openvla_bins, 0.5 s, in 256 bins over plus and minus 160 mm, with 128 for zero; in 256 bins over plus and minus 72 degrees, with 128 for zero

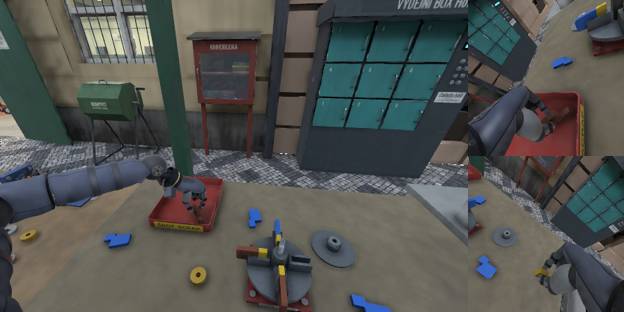R 447 169 291, 0 88 48, 14 -47 87, 0, tips 15 38 124, 17 58 125, 7 45 63, -10 43 56, -22 42 51. L -133 183 648, -1 87 49, -86 24 -44, 8, tips 15 -30 124, 15 -61 126, 7 -45 63, -10 -43 56, -22 -42 51. Base. Camera 1342, 0 -88 -48

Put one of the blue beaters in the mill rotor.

128 128 128 128 128 128 0 128 128 128 128 128 128 128 128 128 128 128 128 128 128 128 154 83 103 135 110 125 109 128 144 128 128 110 128 128 128 132 128 129 133 128 129 132 128 128 128
